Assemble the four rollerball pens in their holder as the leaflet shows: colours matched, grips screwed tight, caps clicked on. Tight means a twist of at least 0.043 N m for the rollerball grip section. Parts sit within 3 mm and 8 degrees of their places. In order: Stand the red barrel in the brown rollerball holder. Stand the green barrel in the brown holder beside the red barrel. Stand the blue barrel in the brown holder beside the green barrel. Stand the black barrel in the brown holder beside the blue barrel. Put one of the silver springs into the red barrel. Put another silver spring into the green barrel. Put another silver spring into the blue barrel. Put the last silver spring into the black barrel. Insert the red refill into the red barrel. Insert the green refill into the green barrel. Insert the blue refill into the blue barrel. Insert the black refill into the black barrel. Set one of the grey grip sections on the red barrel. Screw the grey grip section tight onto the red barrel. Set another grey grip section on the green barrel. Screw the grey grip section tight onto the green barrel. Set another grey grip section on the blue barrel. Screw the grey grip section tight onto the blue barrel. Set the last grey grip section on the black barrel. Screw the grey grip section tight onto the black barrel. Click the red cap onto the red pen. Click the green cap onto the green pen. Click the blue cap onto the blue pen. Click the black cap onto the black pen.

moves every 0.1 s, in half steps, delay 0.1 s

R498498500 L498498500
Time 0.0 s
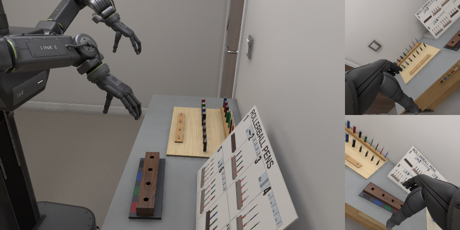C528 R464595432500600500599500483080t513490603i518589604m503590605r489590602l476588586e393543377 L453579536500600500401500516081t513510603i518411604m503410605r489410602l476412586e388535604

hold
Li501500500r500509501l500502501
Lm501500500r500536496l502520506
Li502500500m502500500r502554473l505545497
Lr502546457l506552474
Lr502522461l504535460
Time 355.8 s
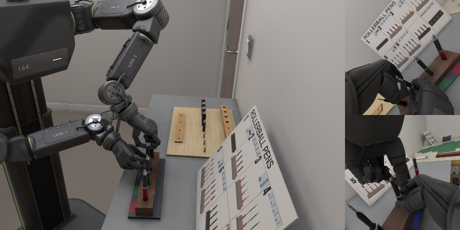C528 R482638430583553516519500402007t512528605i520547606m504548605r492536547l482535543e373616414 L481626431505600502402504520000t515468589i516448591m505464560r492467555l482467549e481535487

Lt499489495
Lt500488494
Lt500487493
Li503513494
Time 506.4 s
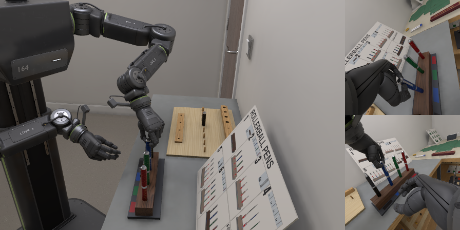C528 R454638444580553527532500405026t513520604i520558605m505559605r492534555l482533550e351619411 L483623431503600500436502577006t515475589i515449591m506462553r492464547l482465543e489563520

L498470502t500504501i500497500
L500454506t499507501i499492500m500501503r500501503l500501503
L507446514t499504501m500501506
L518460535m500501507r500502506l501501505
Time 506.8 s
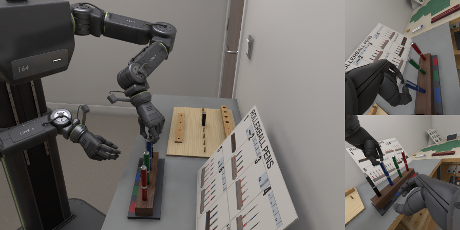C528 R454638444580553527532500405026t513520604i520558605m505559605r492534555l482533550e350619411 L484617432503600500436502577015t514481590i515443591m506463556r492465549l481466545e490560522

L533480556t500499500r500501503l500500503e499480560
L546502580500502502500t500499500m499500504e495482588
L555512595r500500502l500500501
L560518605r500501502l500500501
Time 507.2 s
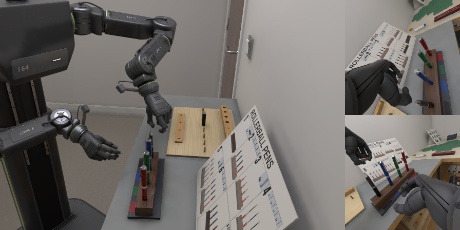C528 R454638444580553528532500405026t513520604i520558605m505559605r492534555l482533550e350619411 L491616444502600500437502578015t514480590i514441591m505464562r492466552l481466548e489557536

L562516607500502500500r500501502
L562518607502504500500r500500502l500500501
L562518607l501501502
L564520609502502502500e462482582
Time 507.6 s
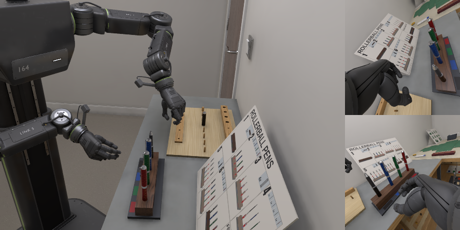C528 R454638445580553527532500405026t513520604i520558605m505559605r492534555l482533550e351619411 L503619463502600500439501579015t514480590i514441591m505464562r492467555l482467549e484555555

L564518609500502502500
L564518609
L562518607500502500500
L562518607500502500500
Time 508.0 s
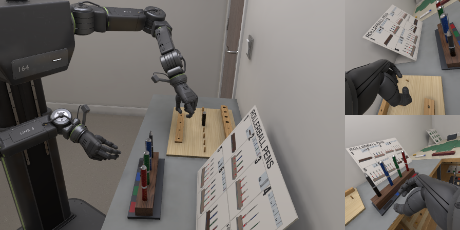C528 R454638445580553527532500405026t513520604i520558605m505559605r492534555l482533550e351619411 L514623482501600500440501580015t514480590i514441591m505464562r492466555l482467550e476553568

L562518607500502502500
L564518607
L562516605502502500500
L559516599
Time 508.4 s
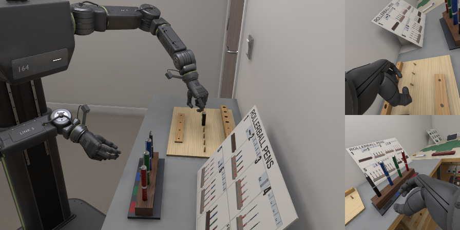C528 R454638445580553527532500405026t513520604i520558605m505559605r492534555l482533550e351619411 L526626501500600500440500580015t514480590i514441591m505464562r492466555l482467550e471552574

L553516591500502500500
L542524572500502500500
L529530553
L516530529
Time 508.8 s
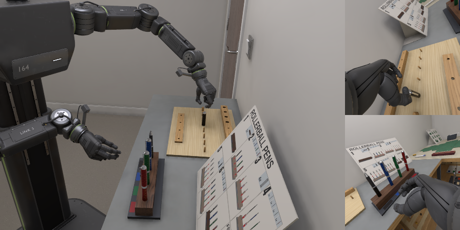C528 R454638445580553527532500405026t513520604i520558605m505559605r492534555l482533550e350619411 L534630515499600500441500581015t514480590i514441591m505464562r492466555l482467550e470552575

L505522512
L498514502
hold
hold
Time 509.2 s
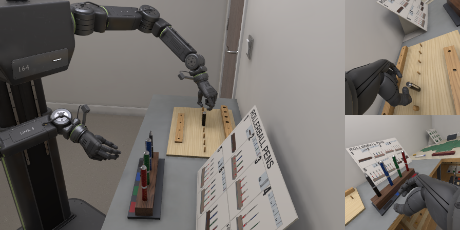C528 R454638445580553527532500405026t513520604i520558605m505559605r492534555l482533550e350619411 L535634517500600500441500581015t514480590i514441591m505464562r492466555l482467550e471553574

L498500500
L498500500500502500500
hold
hold
hold
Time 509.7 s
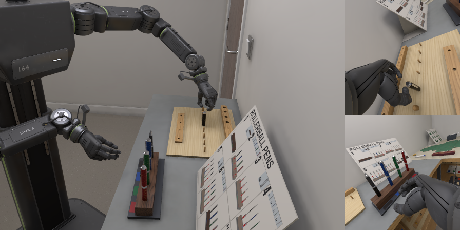C528 R454638445580553527532500405026t513520604i520558605m505559605r492534555l482533550e350619411 L536634517500600500442500582015t514480590i514441591m505464562r492466555l482467550e471553574

hold
hold
L496496498
hold
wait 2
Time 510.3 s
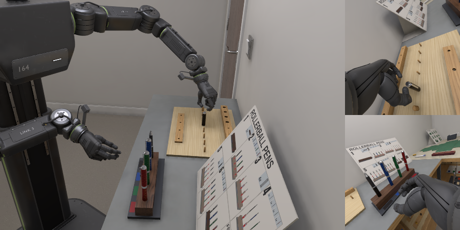C528 R454638445580553527532500405026t513520604i520558605m505559605r492534555l482533550e350619411 L535634517500600500442500582015t514480590i514441591m505464562r492466555l482467550e471553574

L498506498
L498516498
L498528498
L498532498
L498530498
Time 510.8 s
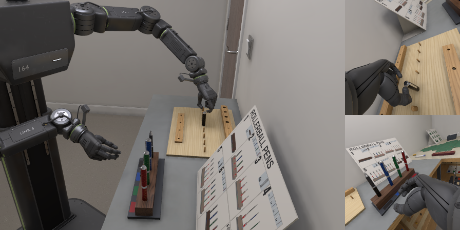C528 R454638445580553527532500405026t513520604i520558605m505559605r492534555l482533550e350619411 L535637517500600500442500582015t514480590i514441591m505464562r492466555l482467550e472555573

L498520498e507502490
L496510500
hold
hold
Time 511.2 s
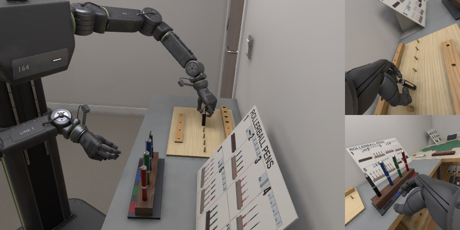C528 R454638445580553527532500405026t513520604i520558605m505559605r492534555l482533550e350619411 L535641516500600500442500582015t514480590i514441591m505464562r492466555l482467550e473555571

L498498498t500497500i500502500
Lt500495500i500505500
hold
Li500505500
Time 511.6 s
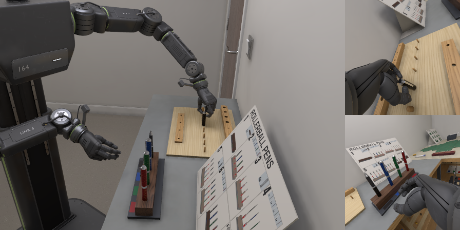C528 R454638445580553527532500405026t513520604i520558605m505559605r492534555l482533550e350619411 L536641516500600500442500582009t514476590i514445591m505464562r492466555l482467550e473555571

Li500505500
Lt500499500
Lt500498500i500505500
Lt500497500i500505500
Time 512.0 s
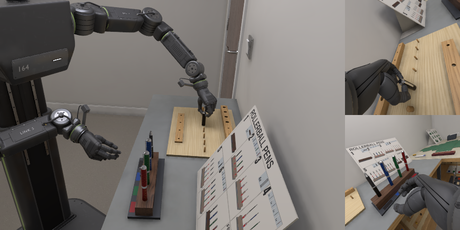C528 R454638445580553527532500405026t513520604i520558605m505559605r492534555l482533550e350619411 L536641516500600500442500582006t514475591i515449592m505464562r492466555l482467550e473555571

Lt500501500i500501500
Lt501494497i501506496m500500499r500500499l500500499
Lt502487493i503512492m500500498r500500498l500500498
Lt503482490i504516489m500500497
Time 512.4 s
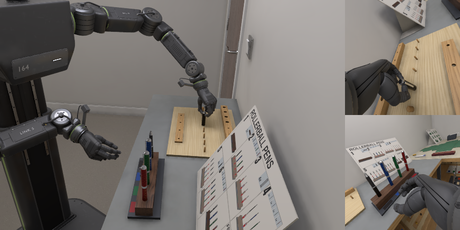C528 R454638445580553527532500405026t513520604i520558605m505559605r492534555l482533550e350619411 L536641516500600500442500582003t515473590i517450591m505464561r492466554l482467549e473555571

Lt502484491r500500497l501500498
Lt502483491i501517490m501500497l501500498
Li503517489r500500498
Lm500500497r500500498l500500498
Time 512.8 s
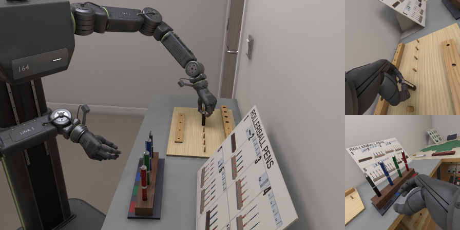C528 R454638445580553527532500405026t513520604i520558605m505559605r492534555l482533550e350619411 L535641516500600500442500582003t515473590i515450592m506464557r492467552l483467547e473555571

Lt502482490r500500498l500500498
hold
L496496500m500500498r500500498l500500498
L496484500
L496470498
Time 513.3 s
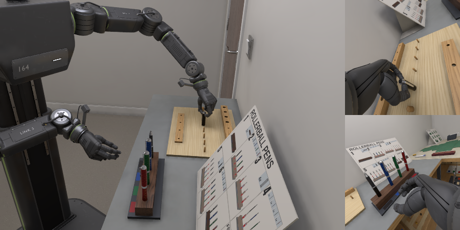C528 R454638445580553527532500405026t513520604i520558605m505559605r492534555l482533550e350619411 L535641516500600500442500582003t515473591i516450592m505464555r492467549l482467544e473555571

L494454494m500499499r499499499l500499499
L487444485500498500500
L470440464
L453444438
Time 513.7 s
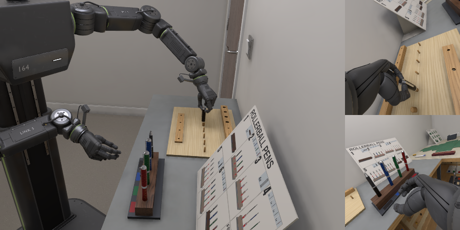C528 R454638445580553527532500405026t513520604i520558605m505559605r492534555l482533550e350619411 L534632514500600500442500581004t515473591i516450592m505463554r491466548l482466543e471552574

L438450419500498500500m500499499r500499499l500499500
L431452409
L429452404500498500500
L427452404500498500500
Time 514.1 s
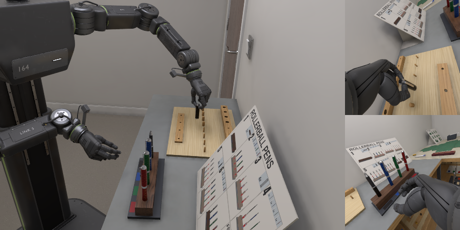C528 R454638445580553527532500405026t513520604i520558605m505559605r492534555l482533550e350619411 L523624499500600500441500581004t515473591i516450592m505462553r491465547l482465543e471551575

L427452404
L427452404500498500500e530492466
L427454404
L427454404498498500500
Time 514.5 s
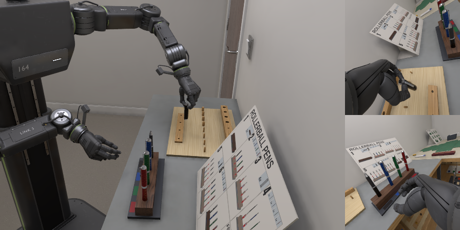C528 R454638445580553527532500405026t513520604i520558605m505559605r492534555l482533550e351619411 L511616484500600501440500580004t515473591i516450592m505462553r491465547l482465543e475550569

L427454406
L427452406498498500500
L427454406500498500500
L427454406500498500500
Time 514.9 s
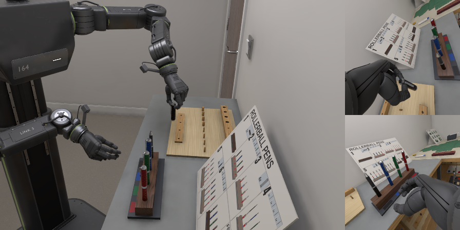C528 R454638445580553527532500405026t513520604i520558605m505559605r492534555l482533550e351619411 L499608468500600500439500579004t515473591i516450592m505462553r491465547l482465543e482550558

L433458413e539486410
L440464423500498502500
L451478438
L459494452
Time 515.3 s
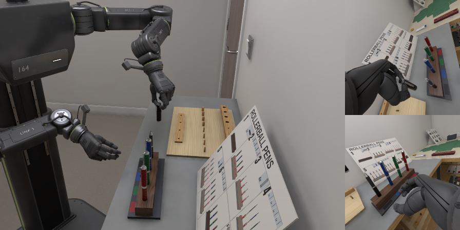C528 R454638444580553527532500405026t513520604i520558605m505559605r492534555l482533550e351620411 L488602453500600500438500578004t515473591i516450592m505462553r491465547l482465543e488548543

L474508469
L487514485
L494512496
hold
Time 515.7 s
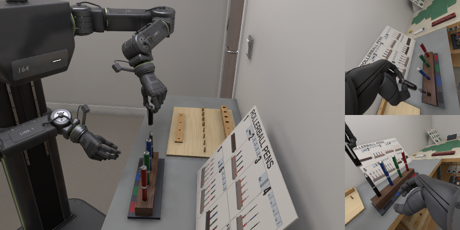C528 R454638444580553527532500405026t513520604i520558605m505559605r492534555l482533550e351620411 L484603447499600500438499578004t515473591i516450592m505462553r491465547l482465543e489549538

L498502500
hold
hold
hold
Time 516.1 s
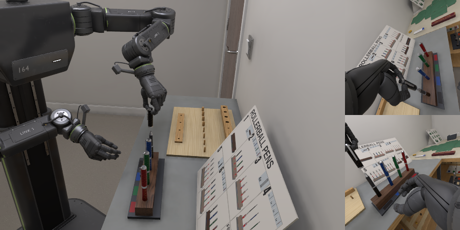C528 R454638445580553527532500405026t513520604i520558605m505559605r492534555l482533550e351620411 L484604447499600500438499578004t515473591i516450592m505462553r491465547l482465543e489549538

L498508502500498498500
L498518502500496496500
L496526502500496496500
L496530500498496496500
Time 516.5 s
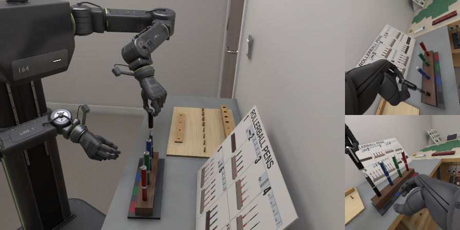C528 R454638445580553527532500405026t513520604i520558605m505559605r492534555l482533550e351620411 L484606448501600500436500577004t515473591i516450592m505462553r491465547l482465543e489551538

L496538500498496498500
L496548500
L496554500500498498500
L496554500
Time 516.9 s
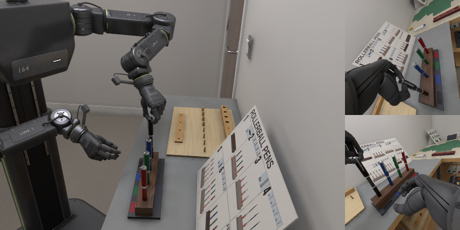C528 R454638445580553527532500405026t513520604i520558605m505559605r492534555l482533550e351620411 L484614447502600499435501576004t515473591i516450592m505462553r491465547l482465543e489555537

L498546500
L498534500e498514492
L498524500e500504494
L496518500e500504494
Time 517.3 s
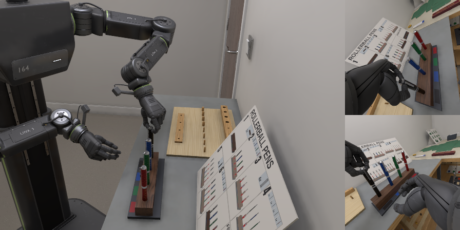C528 R454638445580553527532500405026t513520604i520558605m505559605r492534555l482533550e351619411 L484621447502600500435502576004t515473591i516450592m505462553r491465547l482465543e489558536

L498514500
L498516500
hold
L500516502
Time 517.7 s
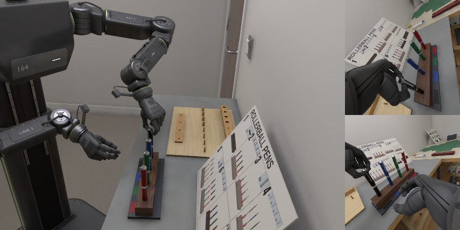C528 R454638445580553527532500405026t513520604i520558605m505559605r492534555l482533550e351619411 L484622447503600499435502576004t515473590i516450591m505462553r491465547l482465543e489559535

hold
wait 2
L498510502t501491496i501509495r500499500
L498508502t500499500i500501500r500500499
L498506502t500501500i500499500r500501500
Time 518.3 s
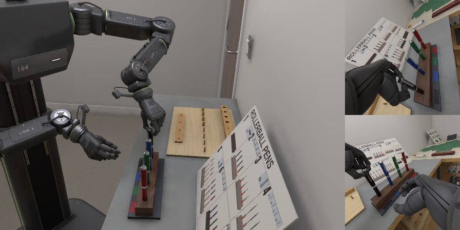C528 R454638445580553527532500405026t513520604i520558605m505559605r492534555l482533550e351619411 L484623447502600499435502576005t515473589i515450591m505462553r492465547l482465543e489559535

L498502502t500502501i500498501r500501500
L496488502t500503500i500498500
L496472502t500503500i500497500
L496450504t499506501i499493500m500501504r500500502l500500501
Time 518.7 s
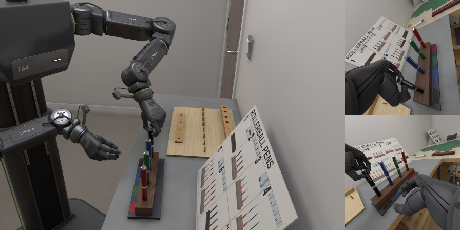C528 R454638444580553527532500405026t513520604i520558605m505559605r492534555l482533550e351619411 L484622447502600500435502576008t515476590i515448591m505462553r492466547l482465543e489559536

L495434512t500504501m500502506r500501505l501502503
L488426537m500502506r500500504l500502504
L483426559t500502500i499497500m500500505r500500503l500501502
L478432575t499507500i499493500m500500504r500500502l500500501
